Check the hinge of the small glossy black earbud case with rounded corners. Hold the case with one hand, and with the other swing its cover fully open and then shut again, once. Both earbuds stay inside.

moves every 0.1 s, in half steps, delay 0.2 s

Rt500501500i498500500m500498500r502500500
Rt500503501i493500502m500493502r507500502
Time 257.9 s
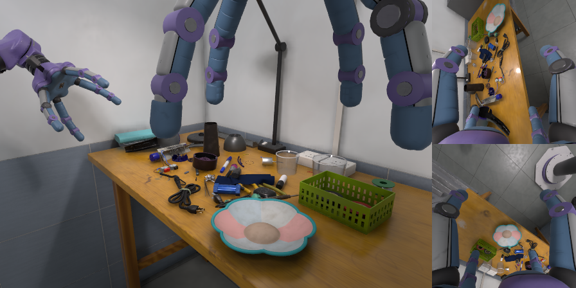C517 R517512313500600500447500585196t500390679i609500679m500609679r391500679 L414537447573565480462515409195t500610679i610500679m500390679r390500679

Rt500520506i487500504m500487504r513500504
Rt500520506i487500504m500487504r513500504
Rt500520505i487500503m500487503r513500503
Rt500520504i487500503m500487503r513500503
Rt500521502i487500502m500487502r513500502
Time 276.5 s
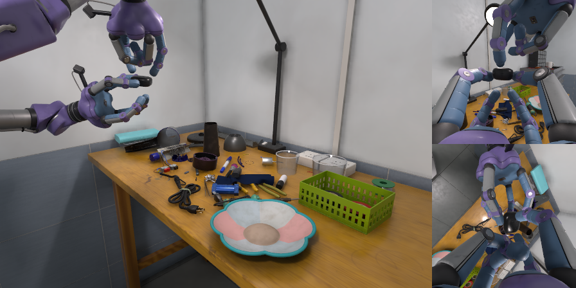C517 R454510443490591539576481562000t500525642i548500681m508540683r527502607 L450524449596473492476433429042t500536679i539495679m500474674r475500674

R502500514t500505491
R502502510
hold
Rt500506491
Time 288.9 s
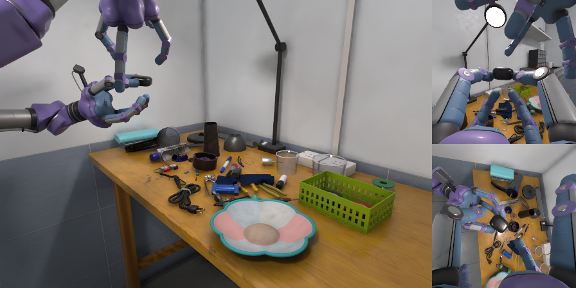C517 R453500444496581558599511492087t500441679i640500663m500547679r354500657 L450524449596473492476433429045t500537679i539496679m500472675r473500675

Rt500506499m500498499 Lm500503499r504500499
Rt500503499i505500496m500492498r501500501 Lt500489495
Rt500504500i506500495m500499500r500500501 Lt500490496i487511495r501500500
Rt500503501 Lt500491496i488511496m500499501r498500501
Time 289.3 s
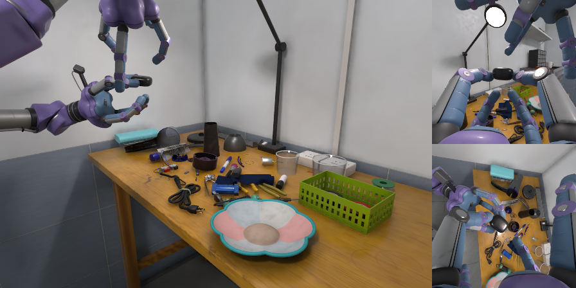C517 R453500444496581558599511492070t500453678i640500663m500543678r354500657 L450524449596473492476433429042t500536679i539495679m500475674r476500674

Rt500503501 Li489510496m500498501r497500501
Rt500501500m500497500 Lt500492497m500497501r497500501
Rt500507497i497500502m500489496r503500503 Li490510496
Rt500502500i500500499m500501501r500500499
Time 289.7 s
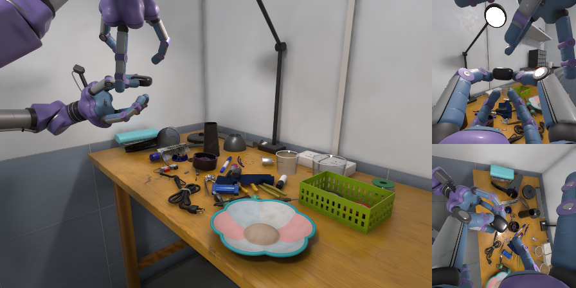C517 R453500444496581558599511492065t500457679i646500658m500541678r354500658 L450524449596473492476433429043t500536679i539495679m500474674r475500674

Ri501500499m500504501 Li489510496
R500502500 Li488510496m500501500r501500500
Rr497500497 Lt500491496i487510495m500502499r501500499
R500502500r497500497
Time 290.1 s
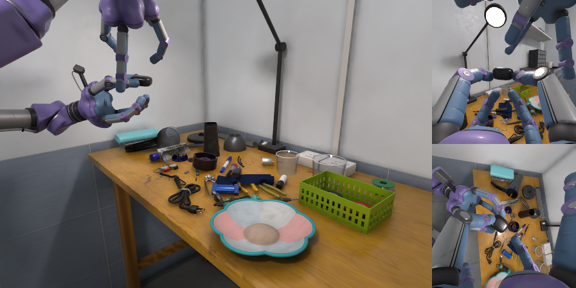C517 R453500444496581558599511492062t500459679i646500658m500540678r358500661 L450524449596473492476433429045t500536679i540496679m500472675r474500675

R500502500r497500497
R500504500
R500504500r497500497 Lt500489495i485511494m500503499r502500499
R498504502r497500497 Li484511494r503500499
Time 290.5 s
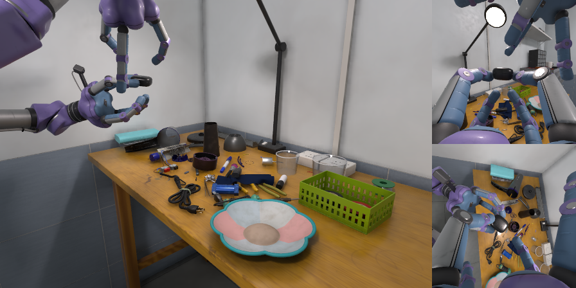C517 R453501444496581558599511492064t500459679i646500657m500542679r360500663 L450524449596473492476433429043t500536679i539495678m500474674r475500674

R498504502r497500497 Lt500488495m500503499
R500504500
R500504500r495500496 Li484512494
R500506500r494500495
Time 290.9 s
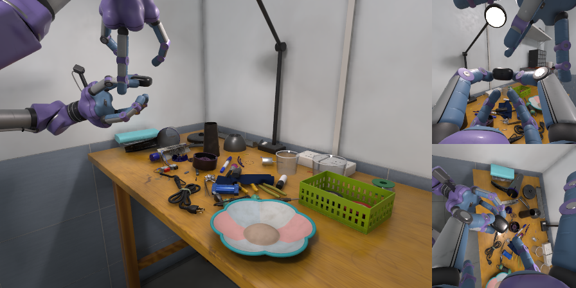C517 R453502445496581558599511492064t500459679i646500657m500542679r363500665 L450524449596473492476433429040t500536678i539495678m500476673r477500673

R498506500 Lt500490496i485512495m500499501r499500501
R498506500r495500496 Li486511495m500498501r498500501
R498506502r495500496 Lt500491496
R500508502r495500496 Li487511495m500498501r498500501
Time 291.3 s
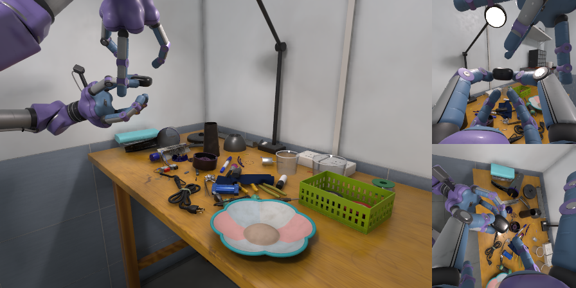C517 R453503444496581558599511491064t500459679i646500657m500542679r360500663 L450524449596473492476433429040t500536679i539495679m500476673r477500673

R500508500r496500497 Lt500491497r498500501
R500508500
R498508500
R498510500 Lm500499500
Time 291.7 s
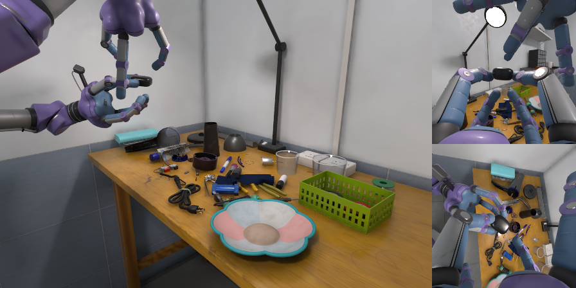C517 R453504445496581558599511492064t500459679i646500657m500542679r355500658 L450524449596473492476433429042t500536679i539495679m500474674r475500674

R498510500 Lt500492496i489510496m500498500r499500500
R500508500500498502500 Lt500492497r498500501
R500508502 Li490510497m500498501
R500508502 Lt500491497i487510496m500501500r501500500
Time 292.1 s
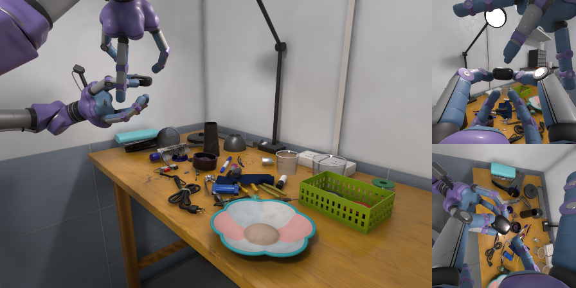C517 R452506445496581558599511492064t500459679i646500657m500542679r355500658 L450524449596473492476433429044t500536679i539495679m500473674r474500674

R498510500 Lt500490496i486510495m500502499r503500499
R498508500 Li486510495r502500499
R500508500 Lt500491496i488510495m500501500
R498508500 Li489510496m500499501r498500501
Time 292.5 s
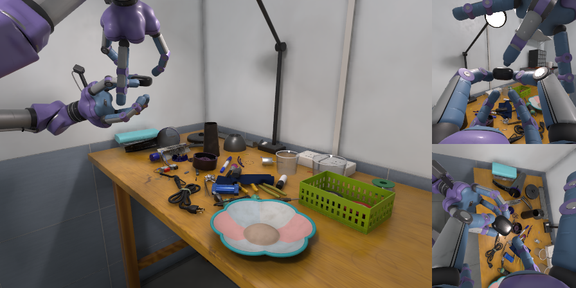C517 R452508445495581558599512492064t500459679i646500657m500542679r355500658 L450524449596473492476433429043t500536679i539495679m500474674r475500675

R498510500 Lt500492497m500498501
R498508502
R500508500 Li490510496
R500508500
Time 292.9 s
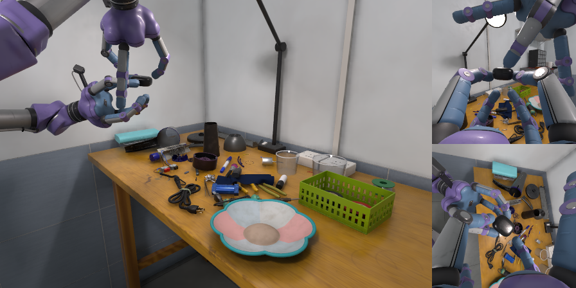C517 R452510445495581558599512492064t500459679i646500658m500542679r355500658 L450524449596473492476433429044t500537679i539495679m500473675r474500675

R500508500 Lr499500500
R498506502
R498506500 Li489510496
R500506500 Li488510496m500501500r501500500
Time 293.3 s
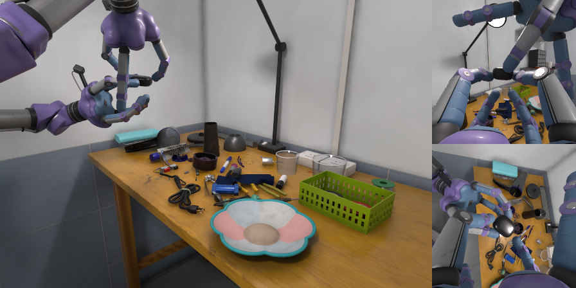C517 R452512445495581558599512492064t500459679i646500658m500542679r355500658 L450524449596473492476433429045t500537679i539496679m500472675r473500675

R500504500 Lt500491496m500501499r502500499
R500504500 Li488510495
hold
R500504500
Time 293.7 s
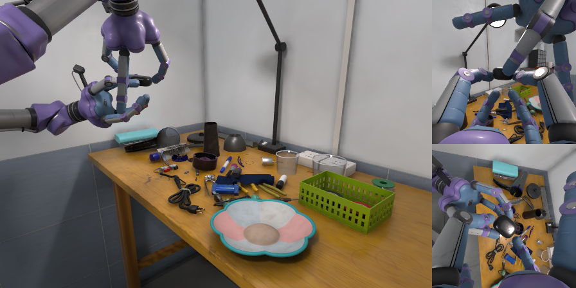C517 R452513445495581558599512492064t500459679i646500658m500542679r355500658 L450524449596473492476433429044t500536679i539496679m500473675r474500675

Lt500489496i486511495m500502500r502500499
Lt500488495i484511494m500503499r503500498
R500502500 Lm500504499r503500498
Li485512494m500502499r502500499
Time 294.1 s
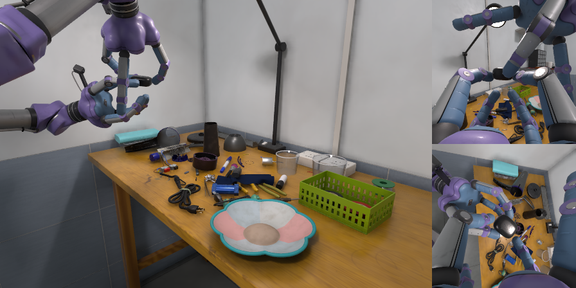C517 R452513445495581558599512492064t500459679i646500658m500542679r355500658 L450524449596473492476433429043t500536679i539495678m500474674r475500674

hold
Lt500489496i486512495m500499500r499500501
hold
Lt500490496i487511495m500498501
Lr498500501
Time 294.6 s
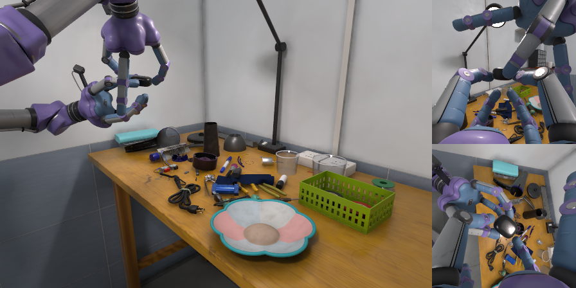C517 R452514445495581558599512492064t500459679i646500658m500542679r355500658 L450524449596473492476433429040t500536679i539495678m500476673r477500673

Lt500491496i488511496m500498501
Rt500505500m500495500 Li489510496m500498501r497500501
R498500500 Lm500498501
Rt500505500 Li488510496
R498500500t500505500m500495500 Lt500490496i487511495m500501500r501500500
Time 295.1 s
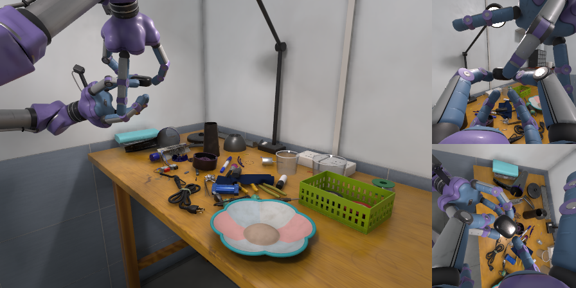C517 R452514445495581558599512492057t500462679i646500658m500539679r355500658 L450524449596473492476433429043t500536679i539495679m500474674r474500674

Rt500505500m500495500 Li486511495m500502499r503500499
Rt500501500m500499500 Lt500489496i485511494
Rt500505497i498500502m500491496r501500500 Lt500490496i486511494
Rt500511495i494500505m500483492r504500504
Rt500515493i493500506m500477489r508500506 Lt500491496i487511495m500499500r499500500
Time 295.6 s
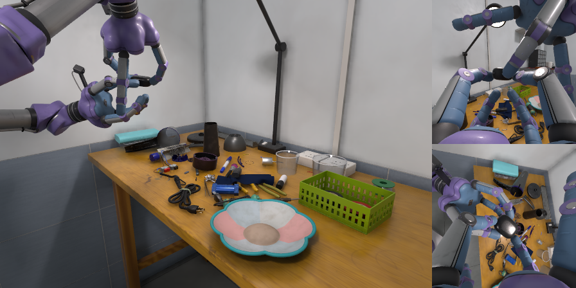C517 R451514445495581558599512492052t500465679i646500658m500537679r356500659 L450524449596473492476433429042t500536679i539495678m500475674r476500674

Ri492500506r508500506
Rt500515493i492500506r508500506
Ri492500506r508500505 Lt500489496
Ri492500505r508500505 Lt500488495i485511494m500502499r502500499
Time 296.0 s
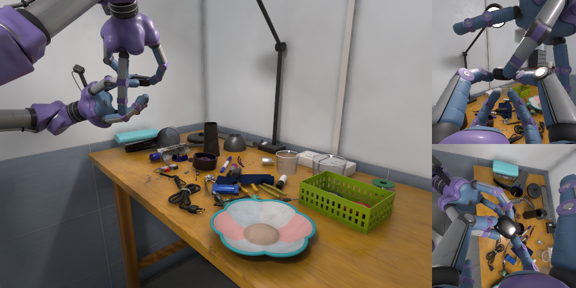C517 R451514446495581558599512492049t500467678i637500665m500535678r365500667 L450524449596473492475433429043t500537679i539496678m500474674r476500674

Ri492500505r508500505 Lm500503499r503500499
Ri492500505r508500505 Li484512494
R500498500i492500505r508500504
R500496500i491500505r505500503 Li485512494r499500500
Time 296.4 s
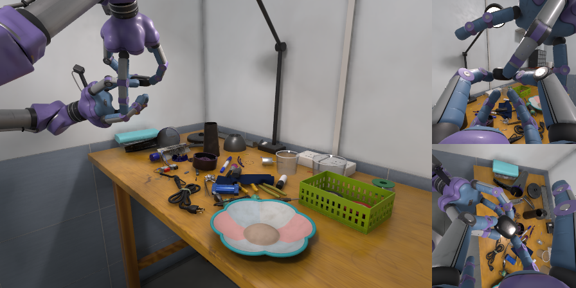C517 R451514446495581558599512492049t500467678i627500671m500535678r375500673 L450524449596473492475434429040t500536679i539495678m500476673r478500673

R500494500 Li486512495m500499501
R500492500r504500501 Lt500489496i487511495m500498501r498500501
R500490502i497500501r502500500
R500490502
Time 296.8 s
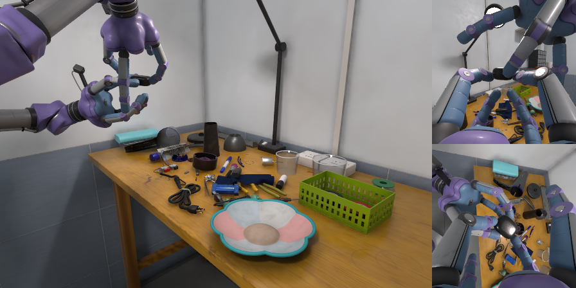C517 R451513446495581558599512492049t500467678i619500676m500535678r382500676 L450524449596473492475434429041t500537679i539496679m500476674r477500673

R500490502i498500501r502500501 Lt500489496r499500501
Lt500490496i488510496m500498501r498500501
Li489510496
Li489509496m500498501r498500501
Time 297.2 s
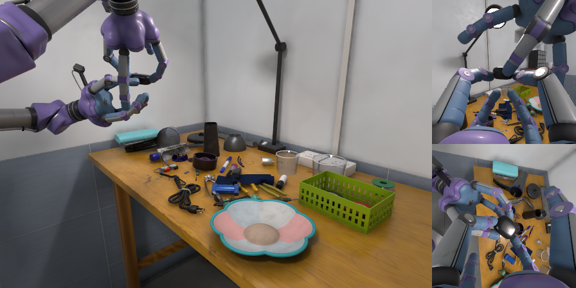C517 R452512446495581558599512493049t500467678i617500677m500535678r383500677 L450524449596473492475433430042t500537679i539496679m500475674r476500674

Lt500491497m500498501
R500500500
R500494502 Lm500499500
R503488504
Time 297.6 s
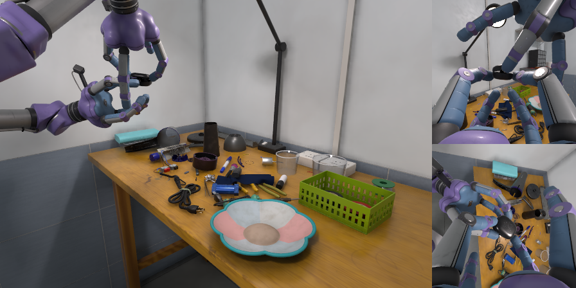C517 R452512446495581558599512492049t500467678i617500677m500535678r384500677 L450524449596473492475433429044t500536679i540496679m500473675r474500675

R501482508
R502480512 Lt500492497i489508496m500499500r498500500
R503480516 Lt500493497
R503484518
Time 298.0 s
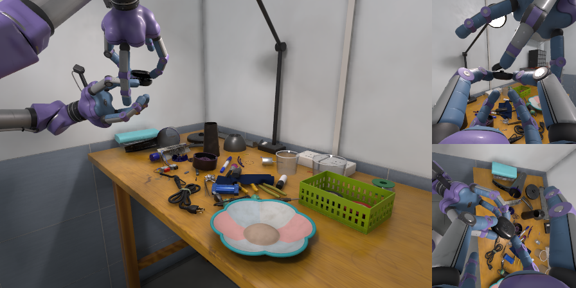C517 R452508448495582558599512492049t500467678i617500677m500535678r384500677 L450524449596473492475434429044t500536679i540496679m500472675r474500675

R504488520 Lt500492497i487509496r501500500
R502492520 Lt500490496i485509494m500503499r503500499
R503494516 Lt500488495i483509493m500504498r504500498
R502496510 Lt500489496i484509494
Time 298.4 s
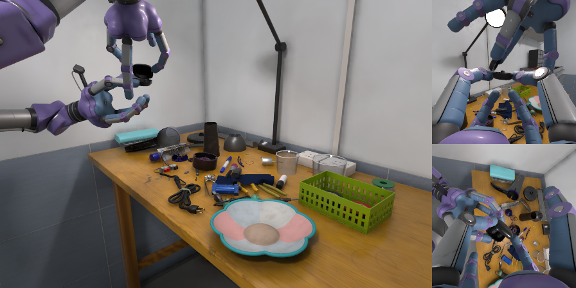C517 R453506452495582558599512492049t500467678i617500677m500535678r384500677 L450524449596473492476433429044t500536679i540496679m500472675r474500675

R501498506 Lt500490496m500501499r501500499
Lt500491496
Li485510495m500499501r499500501
Li486510495
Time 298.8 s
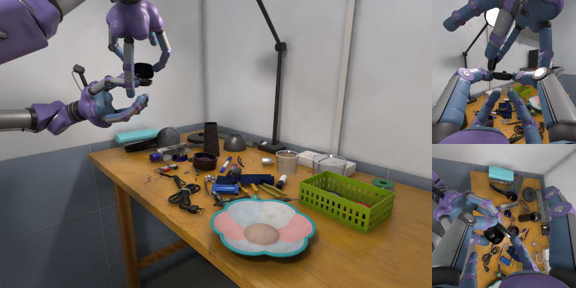C517 R453505453495582558599512492049t500467678i617500677m499535678r384500677 L450524449596473492475433429041t500535679i540496679m500475673r476500673

Ri499500500m502478490 Li485510495
R499500506 Li485510494
R500500510
R500500514
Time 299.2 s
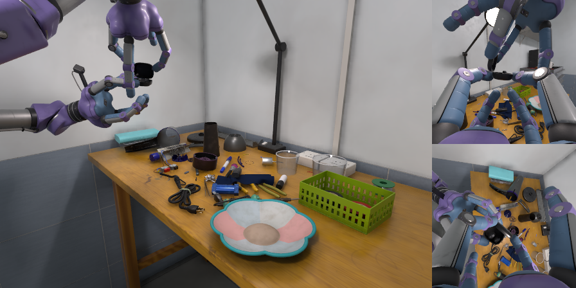C517 R453506453495581558599512492049t500467678i615500677m499535678r384500677 L450524449596473492476433430042t500535678i540496679m500474674r475500674

R500502514
R500504510
R501502506
R501500504
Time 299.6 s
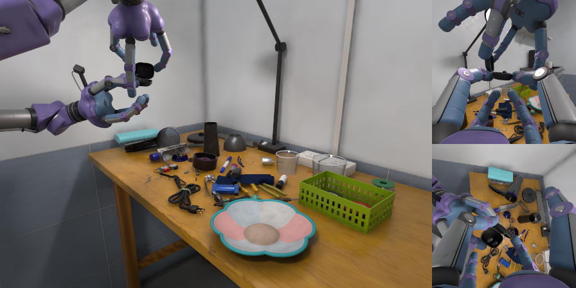C517 R453506456495581558599512492049t500467678i615500677m500535678r384500677 L450524449596473493476433430042t500535678i540495679m500474674r475500674

hold
hold
hold
hold
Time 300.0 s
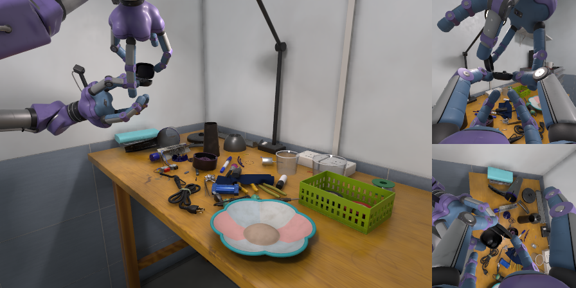C517 R453506456495581558599512492049t500467678i615500677m500535678r384500677 L450524449596473493476433430042t500535678i540495679m500474674r475500674

hold
hold
hold
hold
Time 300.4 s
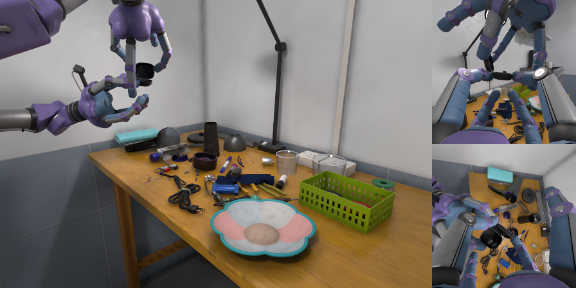C517 R453506456495581558599512492049t500467678i615500677m500535678r384500677 L450524449596473493476433430042t500535678i540495679m500474674r475500674

hold
hold
hold
hold
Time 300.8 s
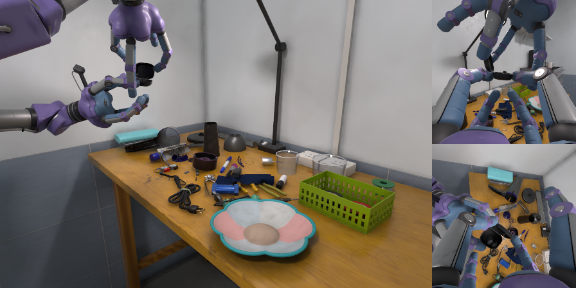C517 R453506456495581558599512492049t500467678i615500677m500535678r384500677 L450524449596473493476433430042t500535678i540495679m500474674r475500674

hold
hold
hold
hold
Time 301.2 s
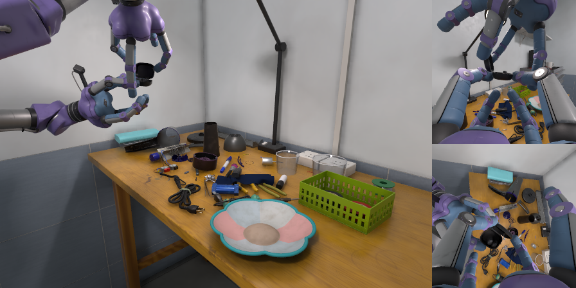C517 R453506456495581558599512492049t500467678i615500677m500535678r384500677 L450524449596473493476433430042t500535678i540495679m500474674r475500674

hold
hold
hold
hold
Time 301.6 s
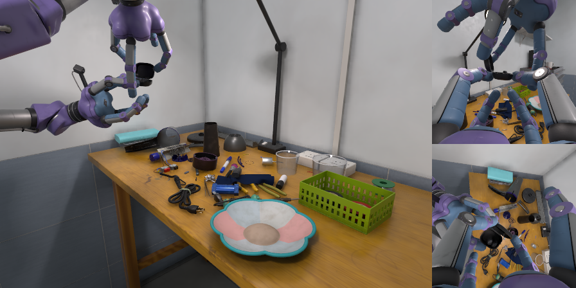C517 R453506456495581558599512492049t500467678i615500677m500535678r384500677 L450524449596473493476433430042t500535678i540495679m500474674r475500674

hold
hold
hold
hold
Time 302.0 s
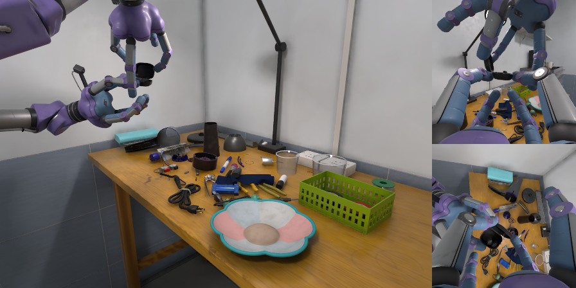C517 R453506456495581558599512492049t500467678i615500677m500535678r384500677 L450524449596473493476433430042t500535678i540495679m500474674r475500674

hold
hold
hold
hold
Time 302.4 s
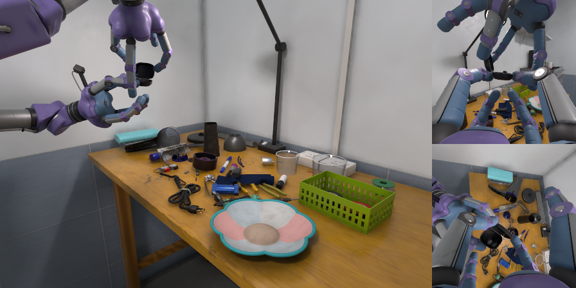C517 R453506456495581558599512492049t500467678i615500677m500535678r384500677 L450524449596473493476433430042t500535678i540495679m500474674r475500674

hold
hold
hold
hold
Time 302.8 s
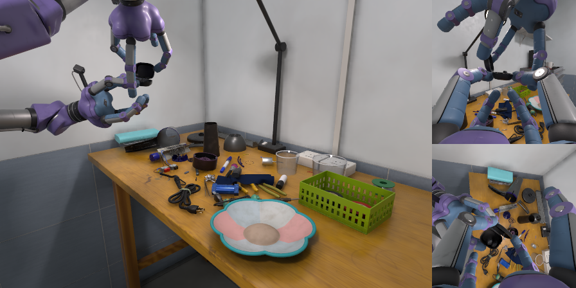C517 R453506456495581558599512492049t500467678i615500677m500535678r384500677 L450524449596473493476433430042t500535678i540495679m500474674r475500674

Lt500492497
hold
hold
hold
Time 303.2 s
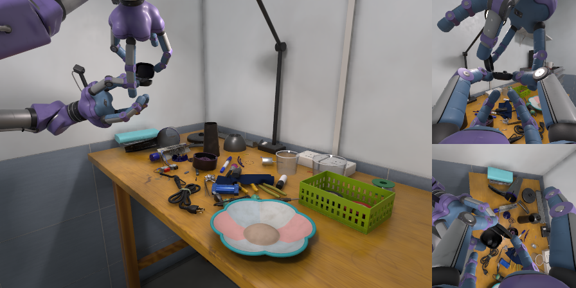C517 R453506456495581558599512492049t500467678i615500677m500535678r384500677 L450524449596473493476433430042t500536679i540495679m500474674r475500674

hold
hold
hold
R501502504
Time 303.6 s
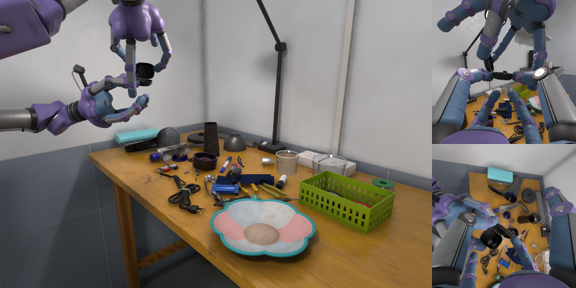C517 R453506456495581558599512492049t500467678i615500677m500535678r384500677 L450524449596473492476433430042t500536679i540495679m500474674r475500674

R499504506 Lt500492497i487510495m500499500r499500500
hold
hold
Rm503478490 Lt500491496i487512495
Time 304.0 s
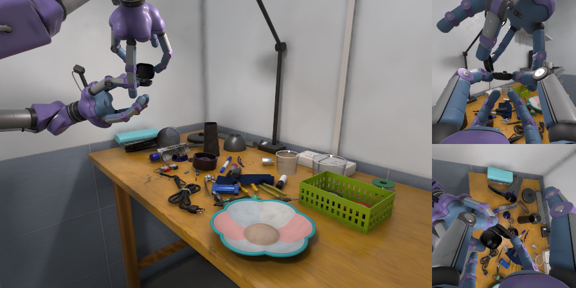C517 R453506457495581558599512492049t500467678i615500677m500535678r384500677 L450524449596473493476433430043t500536679i539494678m500473674r474500674

R500500502 Lt500490496i486512495m500501500r501500500
Li485512494m500502499r502500499
R500498498 Lt500489495
R498496490 Lt501491496
R499496482
R498498476
R499502474
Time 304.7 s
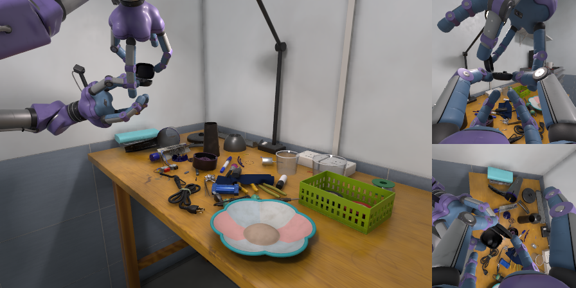C517 R453506456495581558599512492049t500467678i615500677m500535678r384500677 L450524449596473493476433430041t500535678i539495678m500475673r476500673

R497506472 Lt501490496i483512494m500502500r502500500
R497512472 Lm500502499r502500499
R497516474m499478490 Lt501489495i483512493m500502499r502500499
R496520480 Lt501489496i484511494m500501500
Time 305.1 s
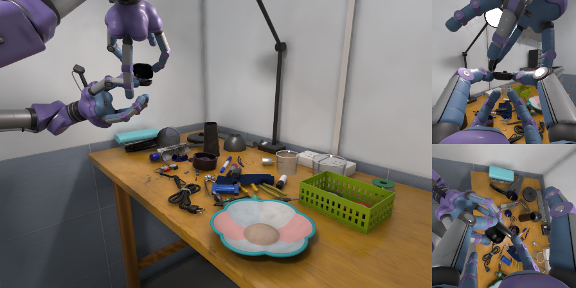C517 R452507450495581558599512492049t500467678i615500677m503535678r384500677 L450524449596473492476434429041t500536679i539496678m500476673r477500673

R498520486 Li485511494m500499501r499500501
R496520491 Lt501490496
R497518492t500514494m497478490 Li487511495m500498501r498500501
R497518496 Lt500490496i489511496m500497501r497500501
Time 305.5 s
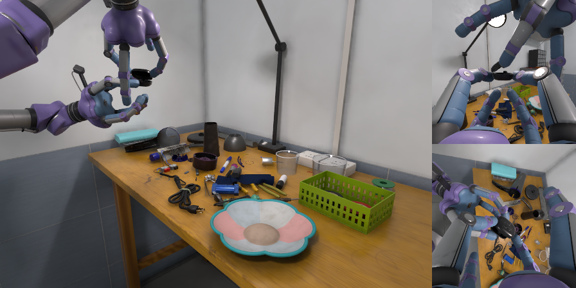C517 R452510446495581558599512492049t500467678i615500677m503535678r384500677 L450524449596473492476434429041t500537679i538495678m500476673r477500673

R498514498 Lt500491496i491511497m500497501
R498512500 Lm500497501r497500501
R498508500 Lr499500501
Lt500489496i489512496m500502500r502500500
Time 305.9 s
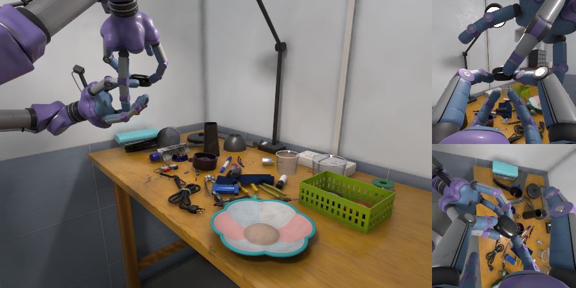C517 R451513445495581558599512492049t500467678i615500677m502535678r384500677 L450524449596473492476433430044t500537679i537494678m500474674r475500674

Lt500486495i486513495m500504498r504500498
Lt500487495m500505498r505500498
Lt500488495i487513495m500502499r502500499
R500502502t500511495m499483493 Lt500490496i489513496m500498501r498500501
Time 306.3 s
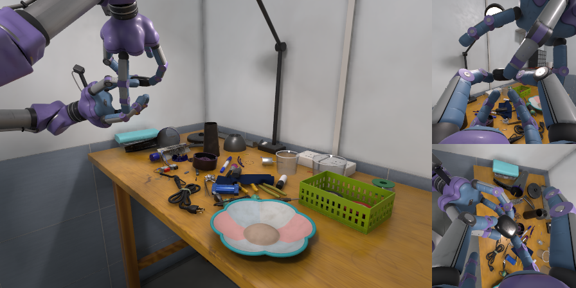C517 R451514445495581558599512492049t500467678i615500677m501535678r384500677 L450524449596473492475433430041t500537679i537494678m500476673r477500673

R500500502t500504499m500494498 Li491512497m500496502r496500502
R500498500t500499500m500501500 Lt500491497i492512497m500496502r496500502
Rt500497500m500503500 Lm500497501r497500501
Rt500495500m500505500 Lt500492497i492511497m500498501r498500501
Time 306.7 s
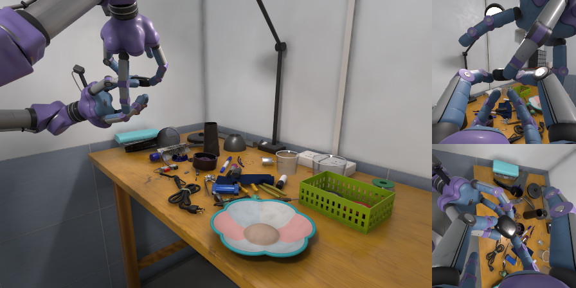C517 R451514446495581558599512492050t500466679i615500677m500536678r384500677 L450524449596473492475433430043t500537679i537494678m500474674r475500674

Rt500490500i515500492m500507500r485500492 Lm500498501r498500501
R500498500t500492500i517500491m500507500r480500489
R502490500t500496500i517500490m500503500r480500488 Li492510497
R502480498500498500500i516500489r484500489
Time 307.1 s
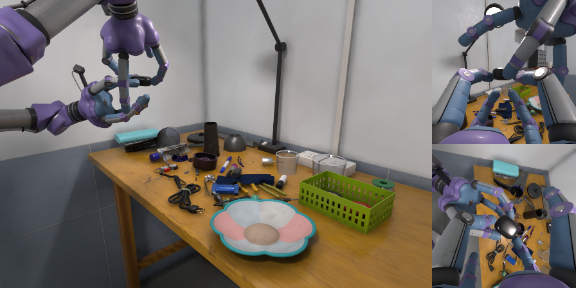C517 R451514446495581558599512492064t500459679i622500674m500542679r378500674 L450524449596473492475433429046t500537679i538495678m500472676r473500675

R503470495498496498500i514500489r488500491 Lm500499500r499500500
R504466491495488495500i511500492r492500493
R504468487489462482500i506500495 Li490509497
R505470485481436471500r497500497 Lt500491496i489510496m500501499r501500499
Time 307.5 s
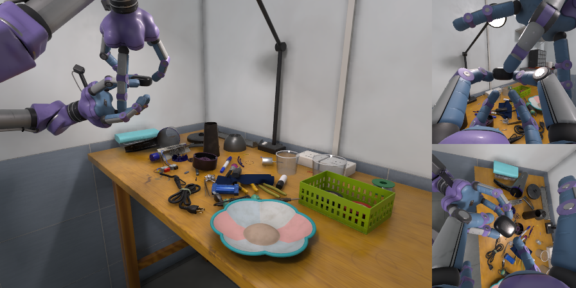C517 R452509445494582557599511495068t500457679i642500661m500544679r357500660 L450524449596473492475433429046t500537679i539496678m500471676r472500676

R503476483476426468500 Li488510496m500503499r503500499
R503482481476428468500 Lt500490496
R500488480481442475500 Lt500489495i486511494m500504498r504500498
R499492482487458482500r495500496 Li485511495
